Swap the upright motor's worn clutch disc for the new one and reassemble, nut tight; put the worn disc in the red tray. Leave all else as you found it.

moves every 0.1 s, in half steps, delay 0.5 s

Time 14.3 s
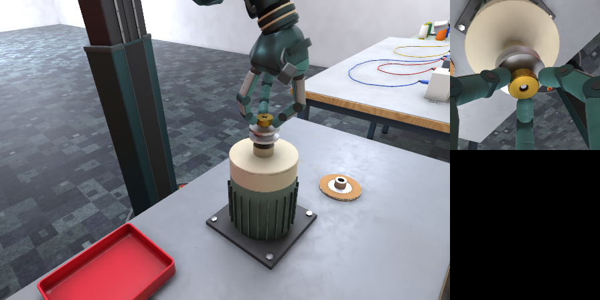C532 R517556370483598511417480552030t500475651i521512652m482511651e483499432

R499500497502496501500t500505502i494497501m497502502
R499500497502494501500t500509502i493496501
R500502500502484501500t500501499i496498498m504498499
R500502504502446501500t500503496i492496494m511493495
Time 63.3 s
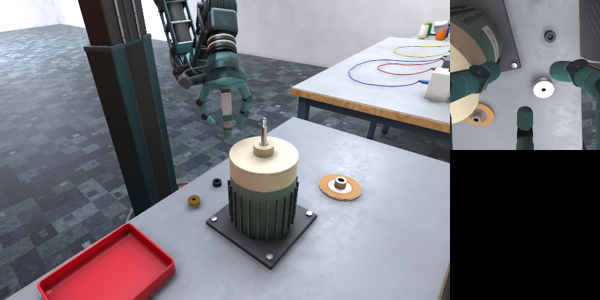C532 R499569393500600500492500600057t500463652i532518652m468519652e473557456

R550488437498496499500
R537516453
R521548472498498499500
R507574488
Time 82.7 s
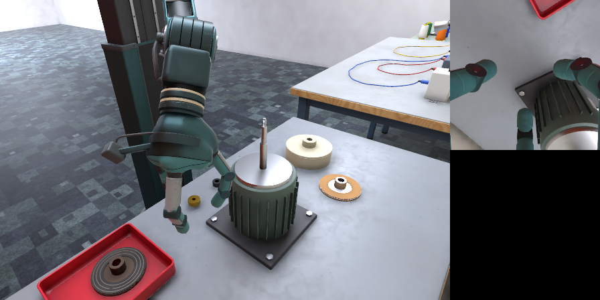C532 R487577333500600500520500598064t500459653i535520653m465520653e478535414

R599500548500478500500
R596500554500478500500
R592500559500478500500
R591500563500478498500
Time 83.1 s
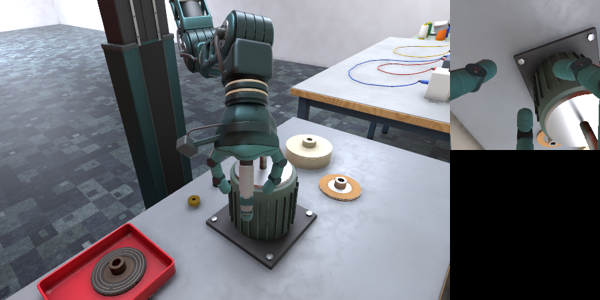C532 R506577338500600500506500600064t500459653i535520653m465520653e488536417

R589500565500478498500
R589502567500478500500
R585506566502478500500
R582514570502478500500
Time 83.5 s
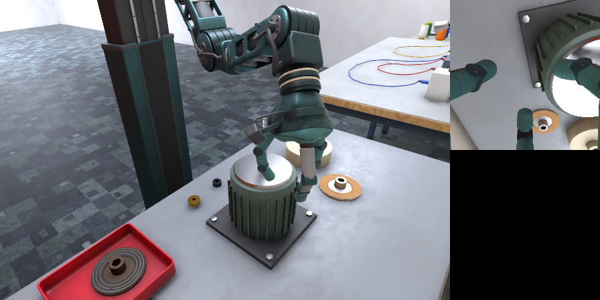C532 R530577349500600500488500599064t500459653i535520653m465520653e497537422

R578524572500480500500
R570538577500480500500
R558550575500480498500
R544564574500482498500
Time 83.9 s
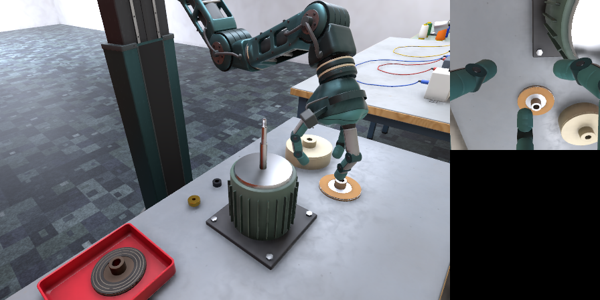C532 R549577363500600499472501596064t500459653i535520653m465520653e504539429

R532574568500486500500
R521576561500488500500
R512568550500490498500
R504550533
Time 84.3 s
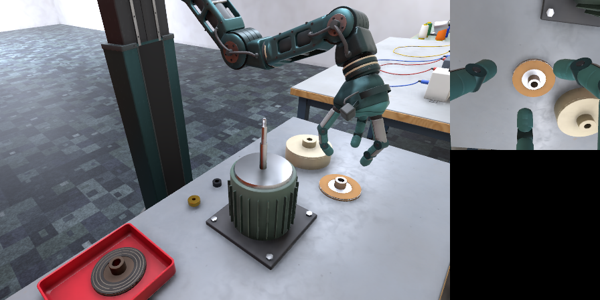C532 R565582378499600499458500591064t500459653i535520653m465520653e510540437

R502530518500498500500
R501512508500498500500
R500504502
hold
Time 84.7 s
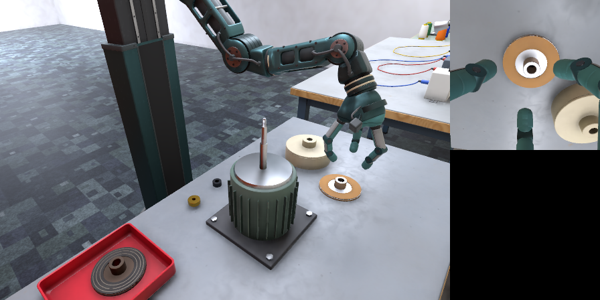C532 R572596392499600499448500585064t500459653i535520653m465520653e510546446

hold
R498510502t500504500i496498500m504498500
R498520502t500505500i495497500m505497500
R498536502502500500500t500505500
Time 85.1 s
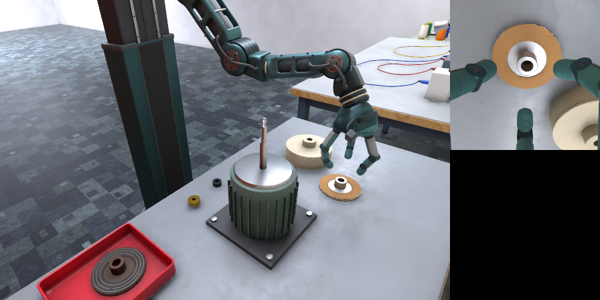C532 R573604397500600499446500584064t500459653i535520653m465520653e509548449

R500546502t500505500i495497500m505497500
R500550502t500505500i495497500m505497500
R500546502t500505500m505497500
R500536500t500505500i495497500m505497500
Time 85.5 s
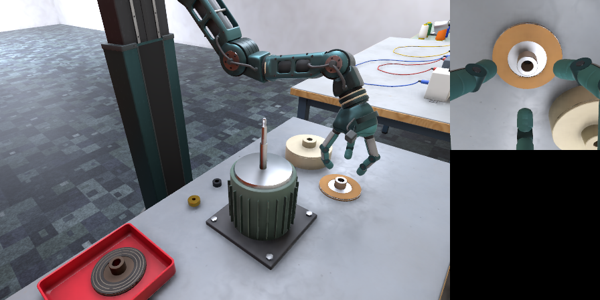C532 R573604397500600499445501584063t500460653i535520653m466520653e508548449

R500526500t500505500i495497500m505497500
R500512500t500505500m505497500
Rt500505500i495497500m505497500
R500500500t500505500i495497500m505497500
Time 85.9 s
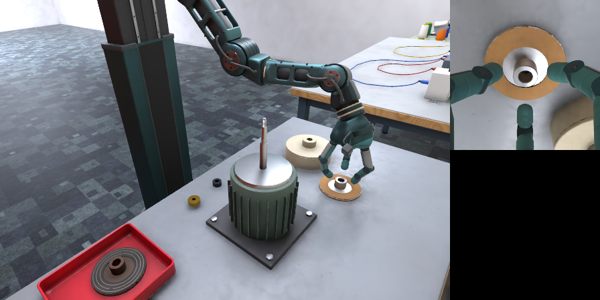C532 R573612398500600500445500584051t500466653i530517653m471517653e509548449

Rt500505500m505497500
Rt500505500i495497500m505497500
Rt500505500i499500500m500500499
Rt500504498i494497497m506497497
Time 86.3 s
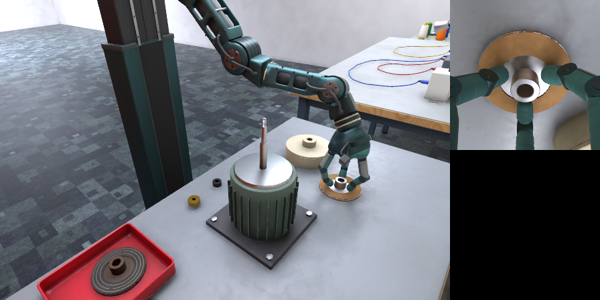C532 R573619398500600500445500584037t500473653i523513653m477513653e509547448

Rt500508495i488493493m513493493
R500498500t500509495i486492493m515491493
R500486500
R500470500
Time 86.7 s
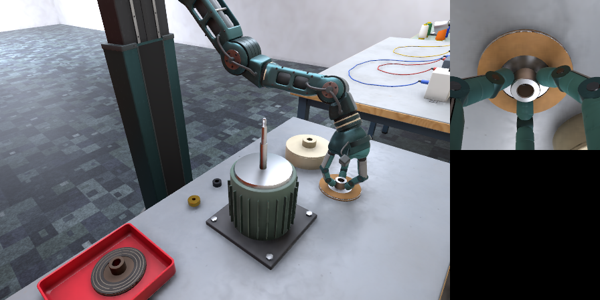C532 R573619398500600500445500584027t500478653i519511653m481511654e509547448

R498446498
R496426498500502500500
R489408491500504500500t500510496i486492493m515492493
R480402486500506500500t500512495i484491492m517491491
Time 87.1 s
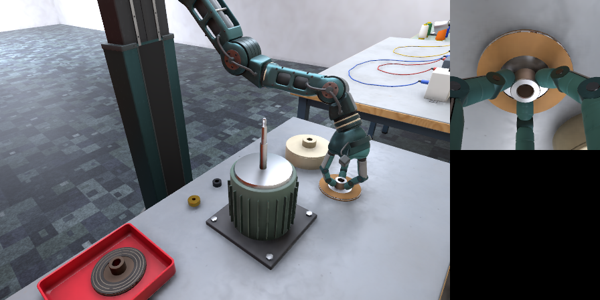C532 R573619398500600500445500584024t500480652i518510652m482510652e509547448

R472400479500508500500t500513494i482490491m518490490
R467400474500508500500
R463400470500510502500
R461400469502510502500m518490490
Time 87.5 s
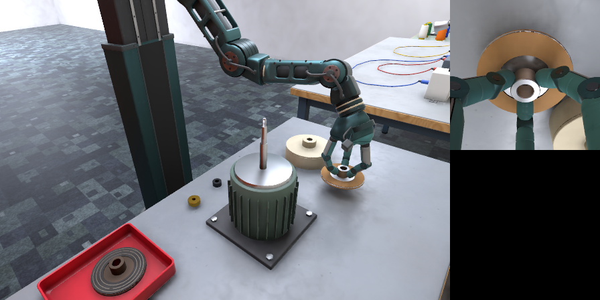C532 R572607397500600500446500584024t500480652i518510652m482510652e508549449

R461400469502510502500
R460400467500510500500
R456406465500512500500
R450410462500514500500
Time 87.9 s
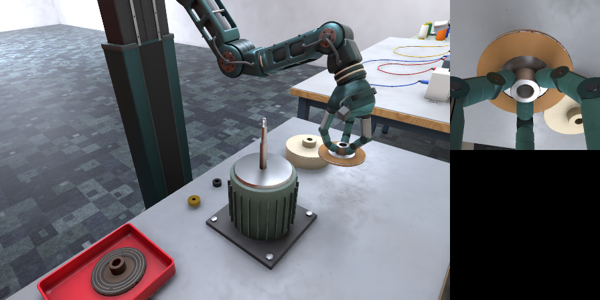C532 R567589393501600500450501587024t500480652i518510652m483510652e507548447

R443418455500516502500
R433430450500518502500
R426444443500520500500
R422456441500522500500
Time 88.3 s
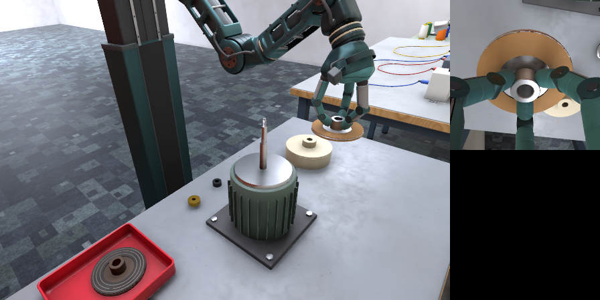C532 R558566386501600500458500591024t500480652i518510652m483510652e508544441

R422470441502522500500
R430482445500520502500
R448494462500514502500
R469496476500508500500
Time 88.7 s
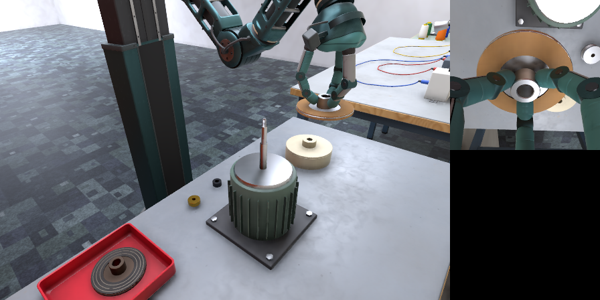C532 R545550377500600500469500595024t500480652i518510652m483510652e508538431

R485498490500504500500
hold
hold
hold
